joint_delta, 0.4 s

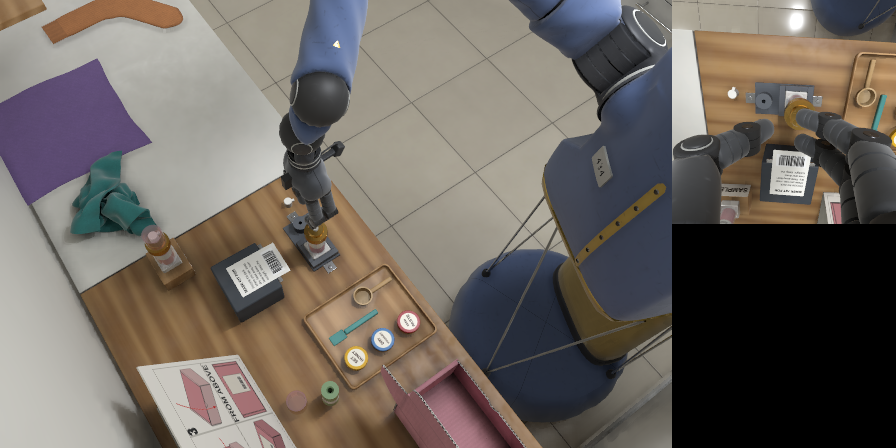R joints 123 36 -119 117 -71 20 56, 681 -175 175, 0 0 -100, -36 93 0, 23, tips 0 -23 175, 15 22 177, -15 23 177. Torso joints 578. Base. Camera 753 412 1301, -9 -43 -90, -97 22 -1

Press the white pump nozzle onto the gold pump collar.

R530516453484514515055504t500497501i500502501m500501501 T499 B500500500
